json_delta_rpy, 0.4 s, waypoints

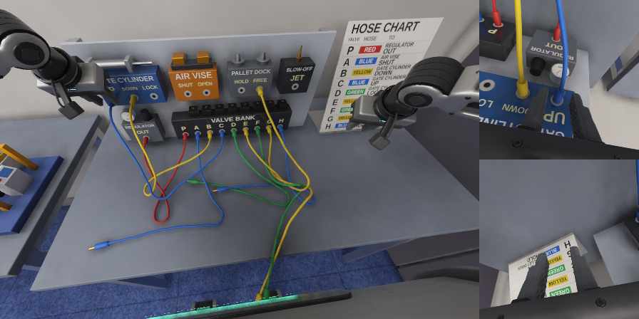R 449 -379 178, 47 -17 -87, 34 94 0, 30. L 572 290 235, 54 0 -84, -1 100 0, 30. Base. Head -7 52. Camera 115 -9 513, 61 -8 -79, -12 -99 0

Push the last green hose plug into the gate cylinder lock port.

{"right": {"position": {"x": -0.1, "y": 0.0, "z": 0.0}}, "left": {"position": {"x": -63.6, "y": -32.6, "z": 19.7}, "rotation": {"roll": 0.1, "pitch": 0.4, "yaw": 12.1}}, "base": {"forward": 0.2, "left": 0.0, "turn_left": 0.0}, "head": {"pan": 0.0, "tilt": -0.2}}
